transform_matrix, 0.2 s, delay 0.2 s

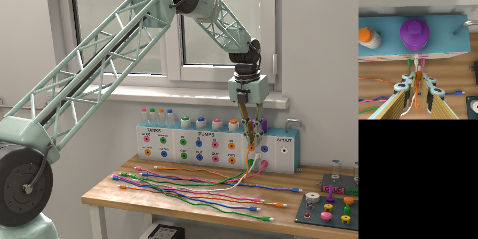R 1065 -202 157, 17 -4 -98, -18 -98 1, 13. Camera -576 -621 761, 88 38 -29, 38 -92 -6
matrix: 0.968 -0.183 0.171 1.065 -0.179 -0.983 -0.038 -0.202 0.175 0.006 -0.985 0.157; gripper: 0.013

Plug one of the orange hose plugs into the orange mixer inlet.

matrix: 0.984 -0.006 0.178 1.083 -0.006 -1.000 0.002 -0.175 0.178 -0.003 -0.984 0.116; gripper: 0.000
